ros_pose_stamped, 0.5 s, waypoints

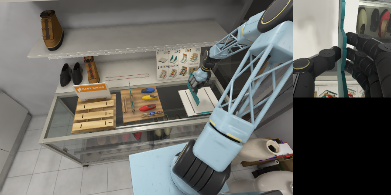R 596 -314 1088, -4 10 -99, 4 99 10, 0, tips 0 -12 175, 30 12 177, 0 11 178, -30 11 178. Base. Head -12 53. Camera 13 188 1870, 59 -12 -80, -20 -98 0
pose: {position: {x: 0.5958, y: -0.3141, z: 1.0882}, orientation: {x: -0.019, y: -0.998, z: -0.048, w: 0.022}}
gripper: {position: 0.0000}
thumb: {thumb_x: 0.0000, thumb_y: -0.0117, thumb_z: 0.1751}
index: {index_x: 0.0303, index_y: 0.0116, index_z: 0.1774}
middle: {middle_x: 0.0000, middle_y: 0.0114, middle_z: 0.1776}
ring: {ring_x: -0.0303, ring_y: 0.0113, ring_z: 0.1775}
base: {forward: 0.0000, left: 0.0000, turn_left: 0.000}
head: {pan: -0.205, tilt: 0.930}

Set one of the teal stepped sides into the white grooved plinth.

pose: {position: {x: 0.5721, y: -0.4869, z: 1.0508}, orientation: {x: -0.024, y: -0.998, z: -0.049, w: 0.026}}
thumb: {thumb_x: 0.0000, thumb_y: 0.0117, thumb_z: 0.1625}
index: {index_x: 0.0303, index_y: -0.0009, index_z: 0.1719}
middle: {middle_x: 0.0000, middle_y: -0.0012, middle_z: 0.1718}
ring: {ring_x: -0.0303, ring_y: -0.0015, ring_z: 0.1719}
